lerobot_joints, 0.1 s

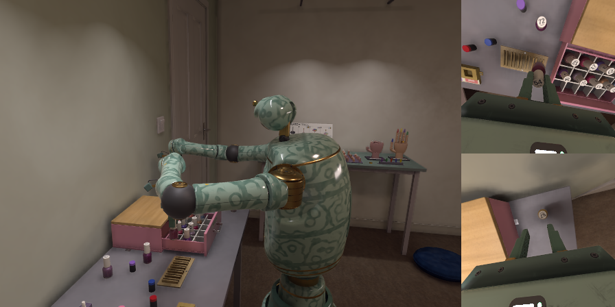R joints 86 36 -64 73 99 -107 -116, 665 -274 138, 27 2 -96, 2 -100 -1, 37. L joints 103 39 -89 110 129 -113 -71, 474 153 162, 0 1 -100, 1 -100 -1, 20. Torso joints 252. Base. Camera 97 1113 661, 17 -96 -23, -98 -18 1
{"right_j1.pos": 85.7, "right_j2.pos": 36.0, "right_j3.pos": -63.8, "right_j4.pos": 72.5, "right_j5.pos": 99.1, "right_j6.pos": -106.6, "right_j7.pos": -115.7, "right_grip.pos": 33, "left_j1.pos": 103.5, "left_j2.pos": 38.7, "left_j3.pos": -88.5, "left_j4.pos": 110.0, "left_j5.pos": 129.1, "left_j6.pos": -113.1, "left_j7.pos": -70.8, "left_grip.pos": 18, "t1.pos": 251.7, "forward.pos": 0.0, "left.pos": 0.0, "turn_left.pos": 0.0}

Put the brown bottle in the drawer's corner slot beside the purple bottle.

{"right_j1.pos": 84.3, "right_j2.pos": 33.8, "right_j3.pos": -62.3, "right_j4.pos": 65.3, "right_j5.pos": 92.6, "right_j6.pos": -99.9, "right_j7.pos": -124.0, "right_grip.pos": 33, "left_j1.pos": 104.5, "left_j2.pos": 33.8, "left_j3.pos": -90.0, "left_j4.pos": 114.1, "left_j5.pos": 128.9, "left_j6.pos": -110.8, "left_j7.pos": -62.9, "left_grip.pos": 0, "t1.pos": 251.7, "forward.pos": -0.1, "left.pos": 0.0, "turn_left.pos": 0.0}
